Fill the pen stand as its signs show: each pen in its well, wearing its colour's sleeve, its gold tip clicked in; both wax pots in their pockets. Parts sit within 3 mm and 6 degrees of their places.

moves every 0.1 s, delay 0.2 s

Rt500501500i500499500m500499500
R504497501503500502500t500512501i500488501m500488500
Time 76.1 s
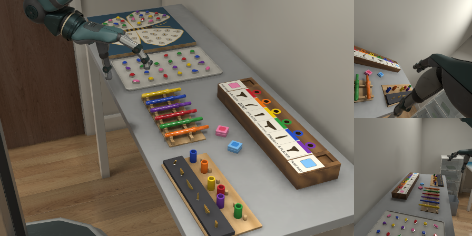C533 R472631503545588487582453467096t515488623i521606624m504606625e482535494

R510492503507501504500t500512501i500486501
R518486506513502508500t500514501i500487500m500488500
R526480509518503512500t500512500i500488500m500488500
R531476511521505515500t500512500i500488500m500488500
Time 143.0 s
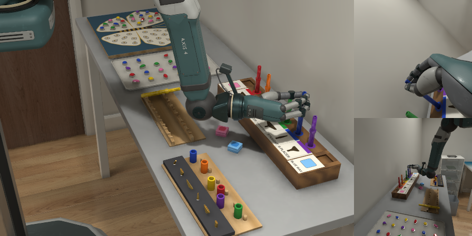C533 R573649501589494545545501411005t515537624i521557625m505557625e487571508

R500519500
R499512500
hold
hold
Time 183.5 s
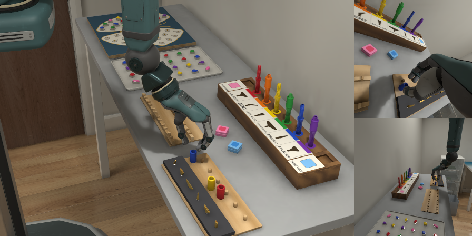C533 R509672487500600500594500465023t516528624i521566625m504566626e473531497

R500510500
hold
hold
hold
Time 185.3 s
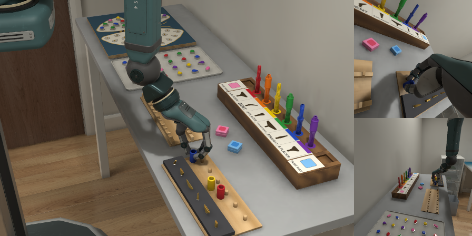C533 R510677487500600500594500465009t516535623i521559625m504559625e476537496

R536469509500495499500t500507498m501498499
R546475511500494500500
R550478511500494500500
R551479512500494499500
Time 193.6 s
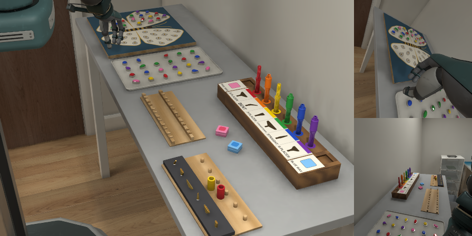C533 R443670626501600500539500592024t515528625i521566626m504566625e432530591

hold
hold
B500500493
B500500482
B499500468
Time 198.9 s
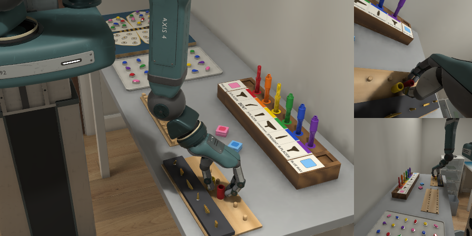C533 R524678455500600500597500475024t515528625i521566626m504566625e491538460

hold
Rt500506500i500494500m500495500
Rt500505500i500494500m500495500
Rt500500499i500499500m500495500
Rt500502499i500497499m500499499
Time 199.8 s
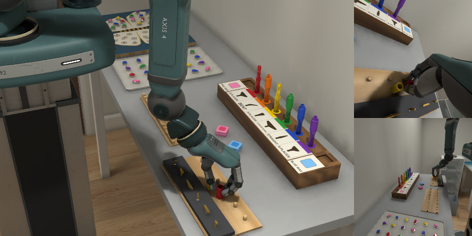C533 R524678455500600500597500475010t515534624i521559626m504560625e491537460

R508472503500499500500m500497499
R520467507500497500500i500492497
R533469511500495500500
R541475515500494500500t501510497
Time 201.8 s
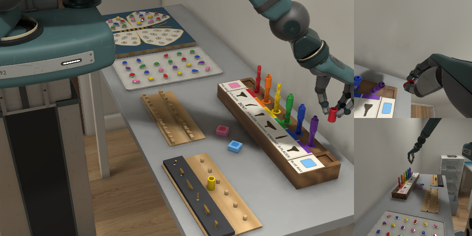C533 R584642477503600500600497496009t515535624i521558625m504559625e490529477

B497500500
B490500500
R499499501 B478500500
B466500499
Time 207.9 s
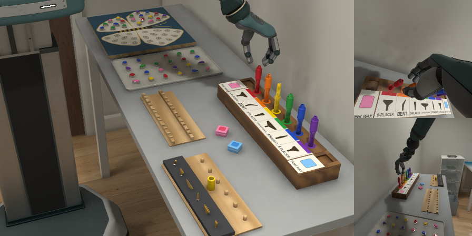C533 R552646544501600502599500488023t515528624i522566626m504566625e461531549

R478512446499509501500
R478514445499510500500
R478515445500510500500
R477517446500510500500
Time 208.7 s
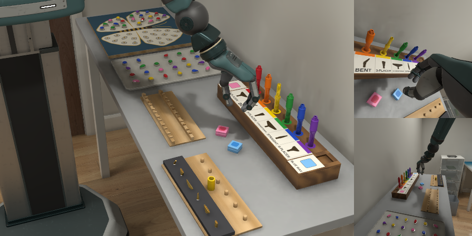C533 R536657504500600501593500463023t515528624i522566626m504566625e458533530

R478517446499510500500
R478517446499509500500
R478517447499509500500
R480515453500508500500
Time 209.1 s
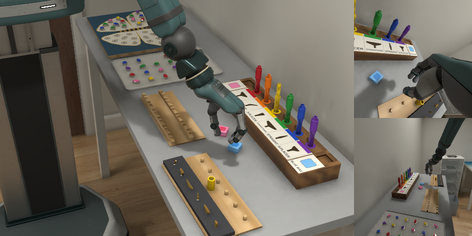C533 R527664482500600500587500450023t515528624i522566626m504566625e456539519

R483512463500507500500
R488508475500504500500
hold
hold
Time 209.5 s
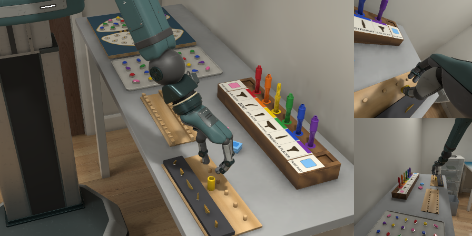C533 R520670464500600500581500441023t515528624i522566626m504566625e453545509

R500499499500500500500
hold
hold
R500508500
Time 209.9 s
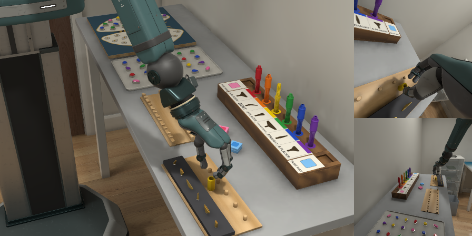C533 R520670463500600500580500440023t515528624i522566626m504566625e452547507

R500516500
R500520500
R500518500
R500510500
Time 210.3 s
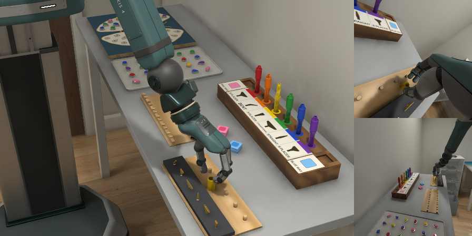C533 R520674462500600500580500440023t515528624i522566626m504566625e453549507

hold
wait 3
Rt500505500i500494500m500496500
hold
Rt500505500i499494500m500496500
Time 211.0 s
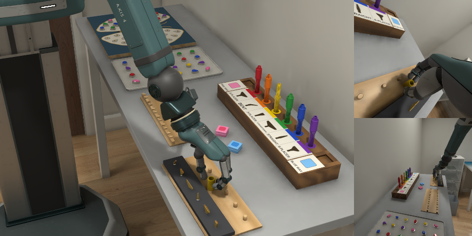C533 R520678462500600500580500440022t515529624i522565626m504565625e454553506

Rt500505500i499494500m500496500
Ri500494500m500496500
Rt500499499i500499499m500496500
Rt500499499m500495500
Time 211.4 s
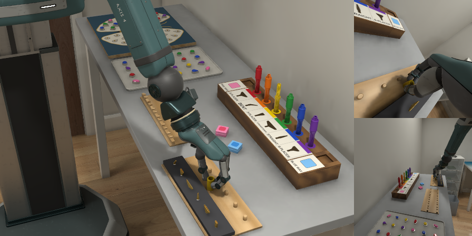C533 R520678462500600500580500441012t515533625i521559626m504561625e454553506

Rt500505499i500495499m500501500
Rt501511498i500492498m500501499
hold
R500498500t501510498i499493498m500497499
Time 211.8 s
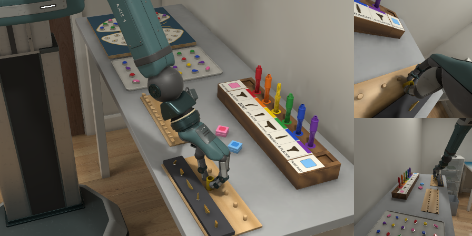C533 R520678462500600500580500441010t515533624i522557626m504559625e454553506

R500488500i499493498
R502476502
R509469514500497500500t502510497i499492497
R518469526499494500500
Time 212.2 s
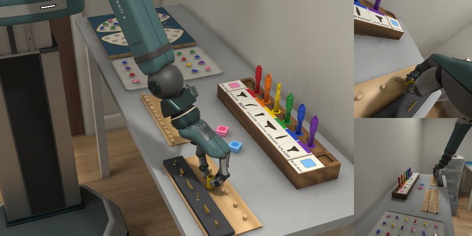C533 R520675462500600500580500440009t515534625i522556626m504559625e453552507

R526475536499492500500
R530480542500491499500t502511496m501496498
R531482544500491499500
R530482544500491500500
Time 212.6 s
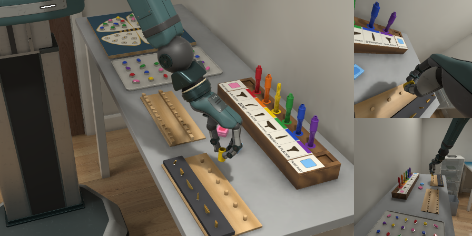C533 R528664474500600499585499448008t515534625i521556626m504559625e454542513

R531482544500491500500i499492497
R531482545500491499500
R531483545500491499500
R531482545500491499500
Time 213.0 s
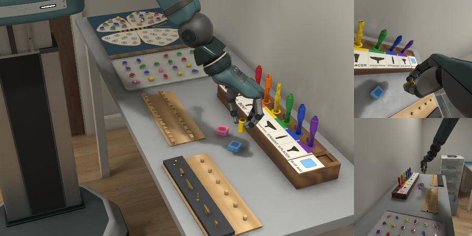C533 R541655494501600499592498461008t515534624i521556626m504559625e458538525

R531482544500492499500
R530483544500492500500
R530483544500492500500
R529483542500492499500
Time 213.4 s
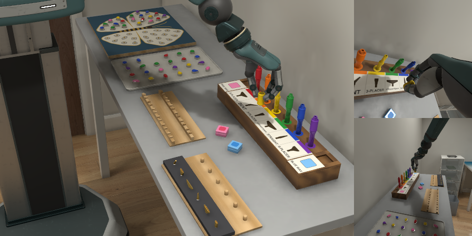C533 R554648512502600499596498473008t515534624i521556626m504559625e461537535

R524486535500494499500
R518490526500496499500
R510494515
R503498506500499500500
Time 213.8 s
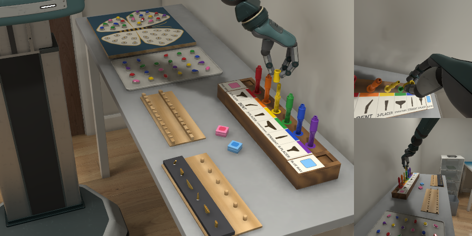C533 R563643525503600499598497481008t515534624i521556626m504559625e463538540

hold
hold
R501506500
R501511501501501500500
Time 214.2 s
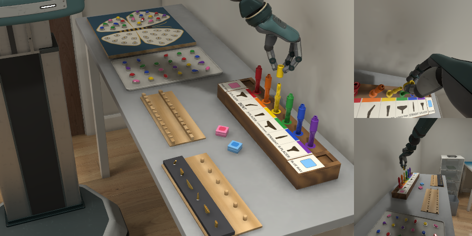C533 R565642528503600499598497483008t515534624i521556626m504559625e464538542

R501513501
R501510500
R500509500
R499507500
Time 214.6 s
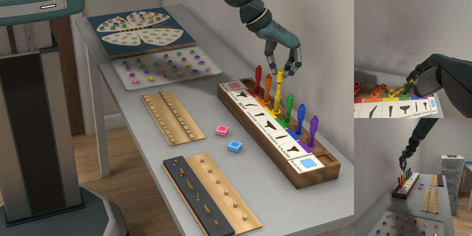C533 R565646528503600500598497482008t515534624i521556626m504559625e465541542

R500504500
hold
hold
hold
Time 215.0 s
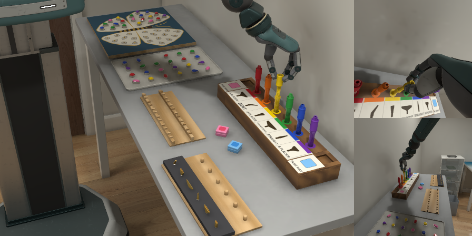C533 R565648528503600500598497482008t515534624i521556626m504559625e466543542

hold
R500506500
R500512499
R500515499
R500513500
R499512500
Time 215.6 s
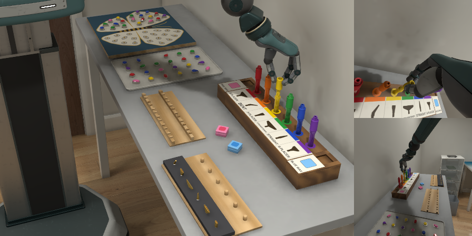C533 R565652528503600500598497482008t515534624i521556626m504559625e466545542

R499512500
hold
R500503500
hold
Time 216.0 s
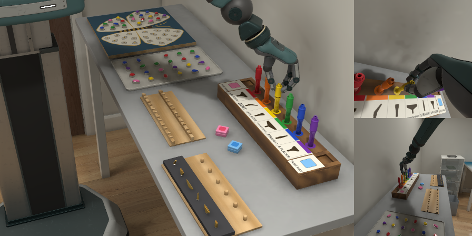C533 R565657528503600500598497482008t515534624i521556626m504559625e467548541

hold
Rt501509498i499495499
Rt500503499i500498499m500499499
Rt500499500i500501500m500501500
Rt500497500i500503500m500503500
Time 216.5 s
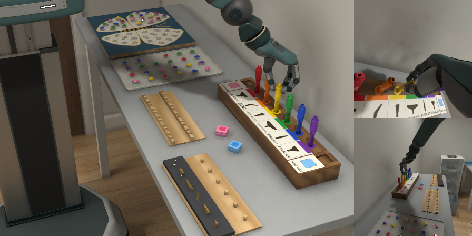C533 R565657528503600500598497482010t515533624i521557626m504559625e468549541

R500500500t500495500i500505500m500505500
Rt500494499i500511499m500508500
Rt500497500i500507500m500504501
Ri500504500
R500498500m500499500
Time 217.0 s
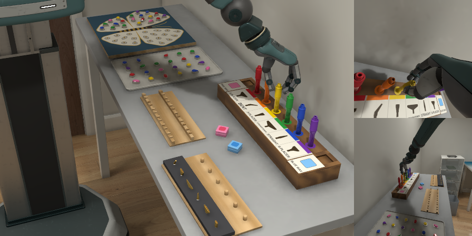C533 R565657528503600500598497482020t515529624i521562626m504565625e468549541

R500490500
R498481499
R489475492500501500500
R480476485500503500500
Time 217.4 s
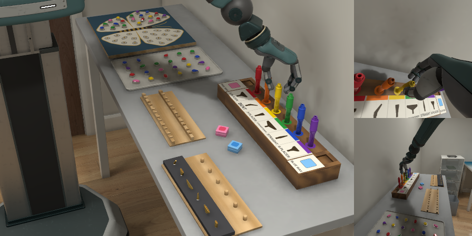C533 R565655528503600500598497482024t515528624i521566626m504566625e467548541

R471484477500505500500
R466495474500505500500
R470500478500505500500
R479501484
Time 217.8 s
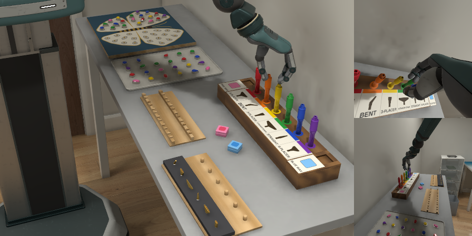C533 R558647523503600500597497478024t515528624i521566626m504566625e463537539

R489501491500502501500
hold
hold
hold
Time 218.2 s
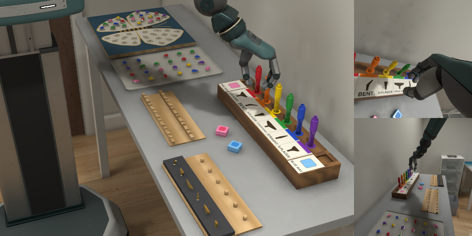C533 R549647516503600500596497473024t515528624i521566626m504566625e459532536

Rt500499500i499502500
Rt500491502i499511502m500493496
Rt500477502i497525502m501479476
Rt501470500i496530499m502478459
Rt500470497i495527496m502489463
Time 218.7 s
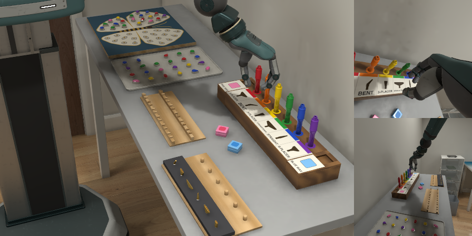C533 R549647515503600500596497473030t515522626i521574627m504561622e459532536

Rm501499476
Rm500500489
Rm500500494
hold
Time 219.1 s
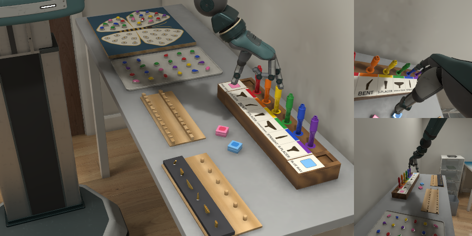C533 R549647515503600500596497473071t515489623i515605624m506544577e459532536

Rt501499500
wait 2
R489505493495497498500t500505502i500490502
R478511485490493497500t500513501i500482498
R465518476484489496500i500484497
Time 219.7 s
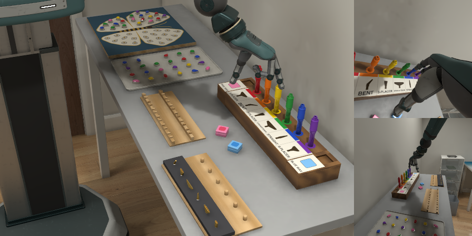C533 R549647516503600500596497473072t515487623i515606624m506544574e459532536

R456523470478487495500t500510499i500487488
R451526467475486496500t500509494i501488485
R450527466473487497500t500512487i501490488
R450528466472489498500t500512484i501491494
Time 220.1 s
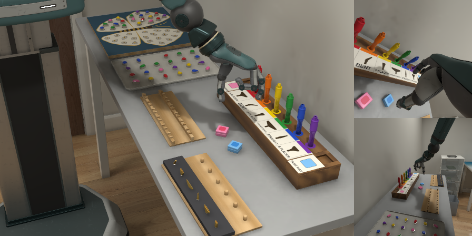C533 R534655504512596475599485492046t516502624i515582617m506544574e457532530

R450528465471490499500t501511488i501491499
R451527465471492500500t501511494i502488500
R453526467472494501500t501510498i501495500
R462522473477496502500t501510499i501495500
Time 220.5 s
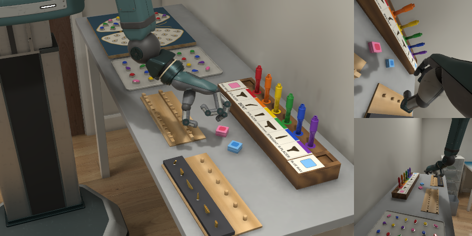C533 R516664491520582446598483512027t516516609i517571608m506544574e457539522

R473515480483498502500t501507500i500497500
R485507488491499501500t501507500
Rt499497499i500497499
R499500498499500500500t500500499i500499500
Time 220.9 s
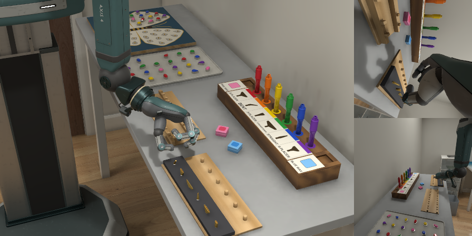C533 R501673479523560424597491522011t518528607i518563608m506544574e457552512

Rt500501500
hold
Rt500499500i500499499
Rt500501500i500500499
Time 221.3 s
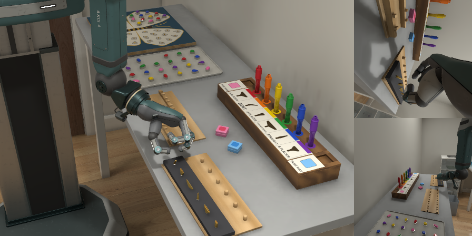C533 R500673478523558422597492523008t518530606i518562608m506544574e457553511

R500504500
R500513501t500502500
R500519501i500500501
R500518500
R500513500
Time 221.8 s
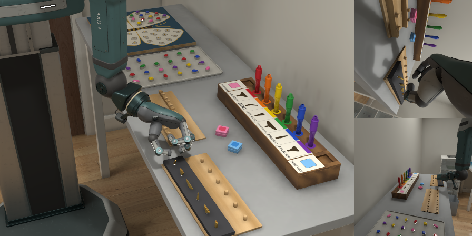C533 R500677478523558422597492523006t518532606i518562607m506544574e458558511

hold
hold
hold
Rt500504500i500494500
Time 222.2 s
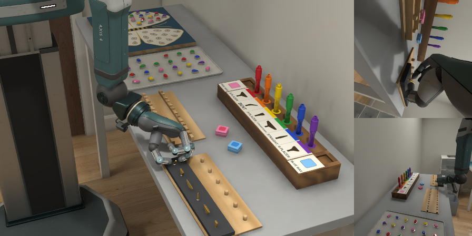C533 R500681478523558422597492523006t518532606i518562608m506544574e458561511

hold
Rt500504500i501494500
Ri501494499
Ri501494499
Rt500497500i500499500
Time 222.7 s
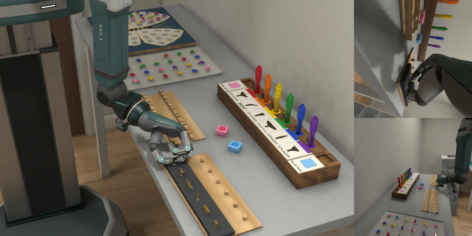C533 R500681478523558422597492523000t518536607i519556608m506544574e458561511

Rt500500499i500498499m500500499
Rt501504498i501496498m500500497
Rt501506497i501494497
Rm500500497
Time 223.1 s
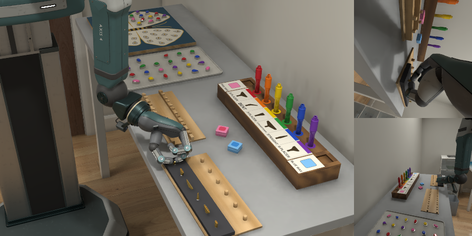C533 R500681478523558422597492523000t518535606i519552608m506544574e458561511

Rt501505498i501495497m500500497
Rm500500497
R500499501t500506498m500500497
R500497501m500500497
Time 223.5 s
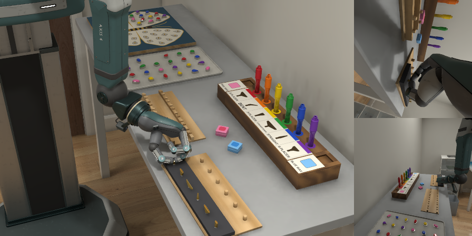C533 R500681478523558422597492523000t518537606i519551608m506544570e458561511

R500493500
R500489500i500494496m500500497
R500490500
R500495500
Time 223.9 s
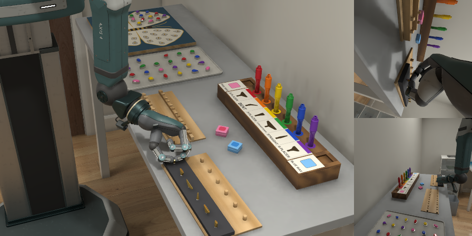C533 R500679478523558422597492523000t518537606i520551608m506544566e458558511

Rm500501498
hold
hold
R505489500500499500500
R512479500500498501500
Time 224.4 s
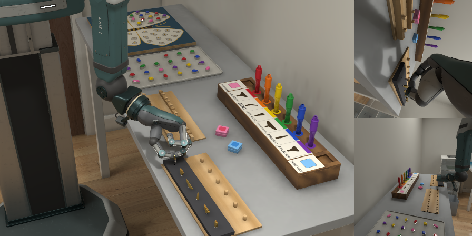C533 R500677478523558422597492523000t518537606i519551608m506545563e458557511

R528475500500496503500
R542478500500494504500
R551479500500493505500
R552479501500493505500
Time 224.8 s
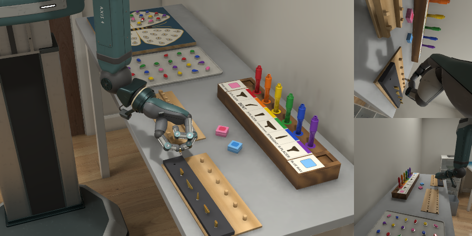C533 R505670478525558422596494526000t518537606i519551608m506545563e457550514

R552478501499494505500
R551479502499494504500
R552479502499494504500
R552480502499494505500
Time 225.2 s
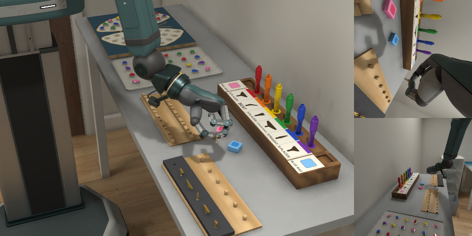C533 R527662478527559424594501535000t518537606i519551608m506545563e459544519

R552480502499494505500
R550480503499495504500
R541483502499496503500
R529488502500497502500
